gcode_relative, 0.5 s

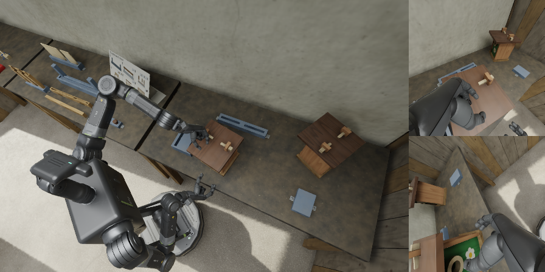R 405 -121 168, 85 50 -20, 23 -67 -70, 76, tips 15 1 124, 23 93 125, 6 92 125, -10 40 66, -21 39 60. L 479 0 306, -10 -60 -79, -96 -17 24, 19, tips 15 -24 124, 15 -72 126, 6 -43 74, -10 -40 66, -21 -39 59. Base. Camera 352 -436 1251, 15 44 -89, 83 -54 -13

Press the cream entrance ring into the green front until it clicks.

T1 G91 G1 X-0.3 Y1.2 Z0.3
T2 G91 G1 X-53.2 Y51.4 Z30.3 A0.0 B0.0 C0.0 S17.5
T2 M100 (index) 0.2 1.0 0.1
